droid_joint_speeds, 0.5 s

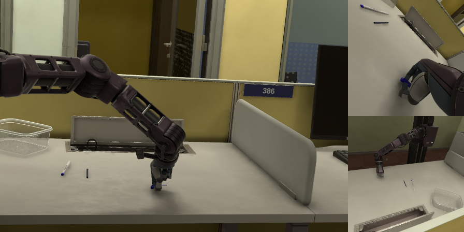R joints 91 49 131 65 -72 -69 -124, 315 -622 4, 0 -1 -100, 100 -6 0, 0, tips 15 29 90, 16 46 91, 5 36 55, -8 33 50, -18 34 45. Torso joints 585. Camera -1199 -260 545, 95 -25 -20, -24 -97 8

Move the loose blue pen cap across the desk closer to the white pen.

[0.42, -0.50, 0.05, 0.95, 0.88, 0.55, -0.18, 1.00, 0.000, 0.002, 0.000, 0.001, -0.002, 0.001, 0.000, 0.002, 0.000, 0.000, 0.002, 0.000, -0.001, 0.002, 0.000, 0.002]
